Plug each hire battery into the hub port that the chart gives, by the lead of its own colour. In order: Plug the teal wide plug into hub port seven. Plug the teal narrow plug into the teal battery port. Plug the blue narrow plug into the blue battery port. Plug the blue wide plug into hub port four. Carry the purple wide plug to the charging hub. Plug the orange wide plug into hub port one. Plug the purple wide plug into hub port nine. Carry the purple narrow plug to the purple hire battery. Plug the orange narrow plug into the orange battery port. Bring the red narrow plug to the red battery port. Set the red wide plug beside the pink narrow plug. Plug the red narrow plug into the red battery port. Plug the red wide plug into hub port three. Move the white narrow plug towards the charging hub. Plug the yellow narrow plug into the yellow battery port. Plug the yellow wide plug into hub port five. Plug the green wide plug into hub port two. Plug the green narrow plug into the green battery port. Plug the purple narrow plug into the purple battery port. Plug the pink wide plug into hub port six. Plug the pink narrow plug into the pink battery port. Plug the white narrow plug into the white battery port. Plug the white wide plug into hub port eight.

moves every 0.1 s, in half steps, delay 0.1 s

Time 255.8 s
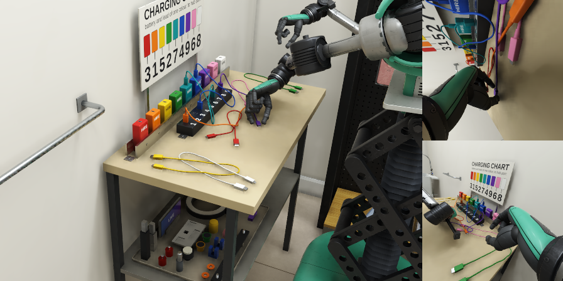C530 R573649682470579446410458490008t515530624i516564625m506543574r490540566l479540559e668644660 L545686602500566425600501501009t514469624i515434626m506456575r490460566l478461560e571617562

Lt501495500i501508499
Lt501495500i501510499
Lt501495500i501511499
Lt501495500i502511499
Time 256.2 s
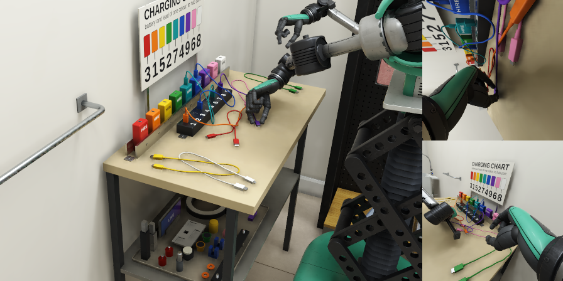C530 R573649682470579446410458490008t515530624i516564625m506543574r490540566l479540559e668644660 L545686602500566425600501501003t514465625i515435627m506456575r490460566l478461560e571617562

Lt501495500i502513498
Lt502491497i503518495m500500499r500500499l501500499
Lt503481492i505527489m500500497r500500497l501500497
L503510497t504474487i507535484
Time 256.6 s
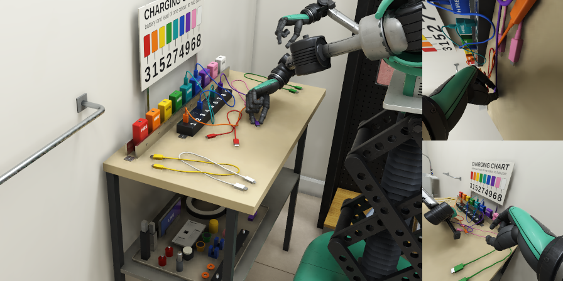C530 R573649682470579446410458490008t515530624i516564625m506543574r490540566l479540559e668644660 L545686602500566425600502501000t514462625i515438628m506456574r490460566l478461560e571617562

L505502496500500496500m500500497r500500497l501500497
L506492498t504475488i507535484m500500497r500500497l501500498
L502484499m500500497l501500498
L500478500t503477490i505530487m500500497r500500497l500500498e484480498
